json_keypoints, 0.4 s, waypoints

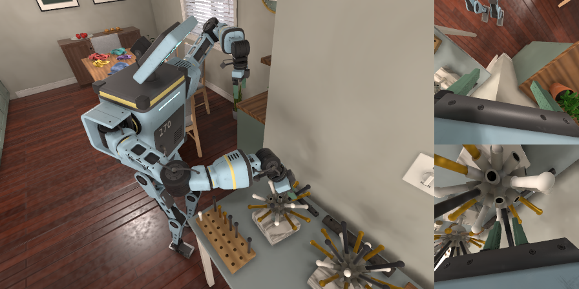R 693 -115 1028, 50 19 -85, -36 93 1, 24. L 341 291 1216, 0 0 -100, 0 100 0, 110. Base. Camera 678 -714 1742, -34 69 -64, 92 39 -6
{"right": {"points": [633.8, -138.7, 1129.3, 701.4, -136.1, 1027.7, 685.6, -94.6, 1028.0]}, "left": {"points": [340.5, 291.2, 1336.2, 340.7, 356.1, 1216.1, 340.9, 226.1, 1216.3]}, "base": [0.0, 0.0, 0.000]}

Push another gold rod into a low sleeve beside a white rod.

{"right": {"points": [576.4, -176.9, 1147.2, 648.5, -160.4, 1050.2, 628.5, -120.8, 1052.2]}, "left": {"points": [340.2, 290.8, 1336.3, 340.3, 355.7, 1216.2, 340.6, 225.7, 1216.3]}}
